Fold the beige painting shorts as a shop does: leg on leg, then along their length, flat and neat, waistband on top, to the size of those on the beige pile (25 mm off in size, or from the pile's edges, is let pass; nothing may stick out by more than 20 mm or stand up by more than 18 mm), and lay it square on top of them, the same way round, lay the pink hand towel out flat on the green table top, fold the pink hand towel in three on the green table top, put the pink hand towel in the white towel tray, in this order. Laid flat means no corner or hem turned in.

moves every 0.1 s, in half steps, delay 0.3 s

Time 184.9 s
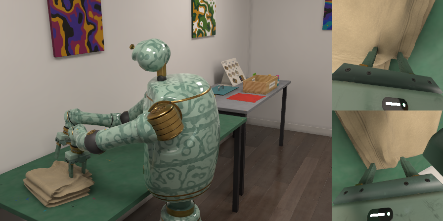C516 R361673637471596492433474430069e440636677 L384683615487599511569502572055e425617546

R481494484505500494500
R485496486504500495500
hold
R498498499500500500503
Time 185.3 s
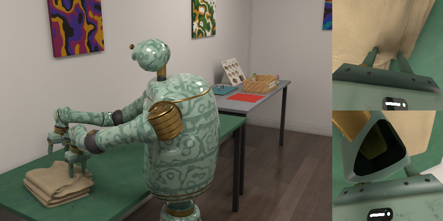C516 R355670633478598499432483429073e430631668 L384683615487599511569501572055e425617546

hold
hold
hold
hold
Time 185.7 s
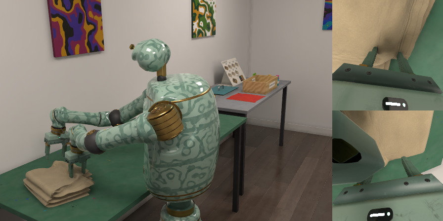C516 R354669632480598500431486429076e427630665 L384683616487599511569501572055e425617546

R497500501496500505500
R494504504491500509500
R492512507489500515500
R490520506485500517500
R488528506486500515500
R491534505489500513500
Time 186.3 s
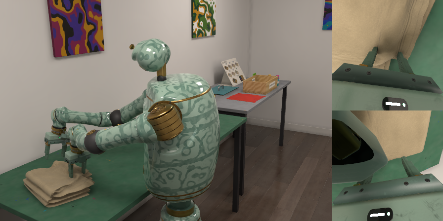C516 R353670633476597497432481429076e429631666 L384683615487599511569501572055e425617546

R495536502492500507500
R499534502
R500520500
hold
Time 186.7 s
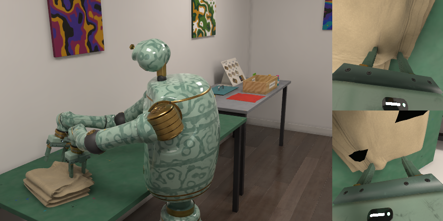C516 R350676634466593487435467432076e434636670 L384683616487599511569501572055e425617546

hold
hold
hold
R500502500
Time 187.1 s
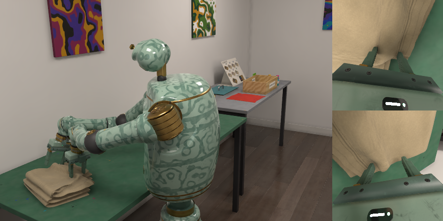C516 R350681634465593486435465432076e436637669 L384683615487599511569501572055e425617546

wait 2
R501502498
hold
R502504501
hold
R500502500
hold
R502504501
R507504503
R510502507
R510504507
R510504507
R511502510
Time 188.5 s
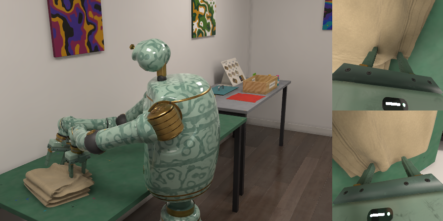C516 R351681634465593486435465432075e436637670 L384683615487598511569501572055e425617546

R511502510
R510502507
R510504507
R509504509
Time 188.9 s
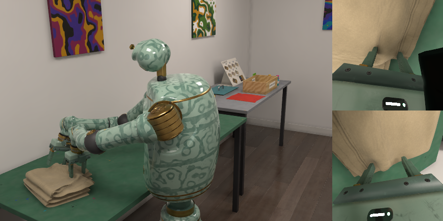C516 R353681636465593486435465432075e438638672 L384683615487599511569501572055e425617546

R511502510
R511504510
R510504507
hold
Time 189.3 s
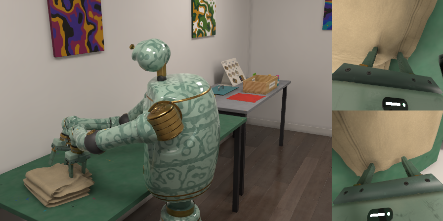C516 R354681637465592486435465432075e439638673 L384683615487599511569501572055e425617546

hold
hold
R501492503 L500490500
R501482503 L500478500
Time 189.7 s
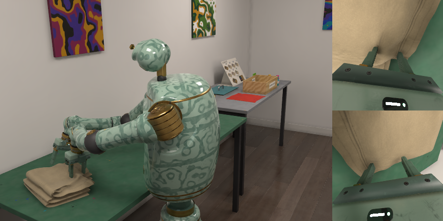C516 R356681638465592486435465432075e441638675 L384683615487599511569501572055e425617546

R498474499 L500472500
R497468496503502499500 L500468500501500498505
R496468494504500497500 L499464497
R495472491504500495505 L499464493500498500507
